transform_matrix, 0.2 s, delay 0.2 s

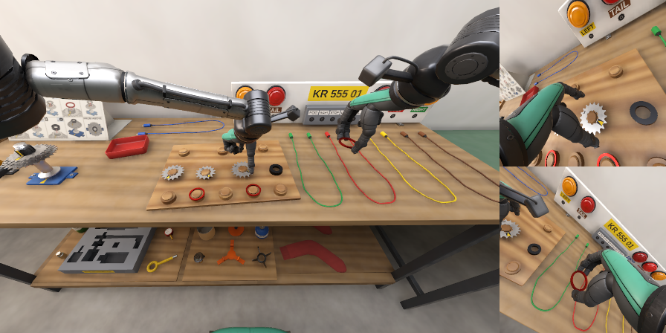R 497 -239 1053, 0 0 -100, 100 9 0, 37, tips 15 19 125, 24 71 126, 6 71 126, -10 41 58, -22 41 52. L 558 19 947, 2 1 -100, -91 -42 -2, 91, tips 15 7 124, 24 -97 127, 6 -101 125, -10 -40 66, -22 -39 59. Base. Head 0 33. Camera 158 0 1274, 74 0 -67, 0 -100 0
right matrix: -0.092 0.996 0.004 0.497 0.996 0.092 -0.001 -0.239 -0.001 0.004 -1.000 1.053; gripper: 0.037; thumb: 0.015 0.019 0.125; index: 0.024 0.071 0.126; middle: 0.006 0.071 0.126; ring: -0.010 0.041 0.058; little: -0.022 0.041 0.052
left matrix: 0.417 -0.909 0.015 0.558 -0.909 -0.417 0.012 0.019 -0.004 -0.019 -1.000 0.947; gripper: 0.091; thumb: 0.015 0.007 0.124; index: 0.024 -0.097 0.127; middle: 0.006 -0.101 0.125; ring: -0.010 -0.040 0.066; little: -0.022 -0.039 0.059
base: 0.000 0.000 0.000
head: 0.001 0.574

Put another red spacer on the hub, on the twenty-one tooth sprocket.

right matrix: -0.092 0.996 0.004 0.496 0.996 0.092 -0.001 -0.239 -0.001 0.004 -1.000 1.053; gripper: 0.022; thumb: 0.016 0.027 0.124; index: 0.023 0.067 0.125; middle: 0.006 0.066 0.125; ring: -0.011 0.042 0.058; little: -0.021 0.040 0.053
left matrix: 0.495 -0.869 0.022 0.560 -0.869 -0.495 0.013 0.023 0.000 -0.026 -1.000 0.923; index: 0.024 -0.101 0.125; middle: 0.007 -0.102 0.125; ring: -0.010 -0.041 0.066; little: -0.021 -0.039 0.059
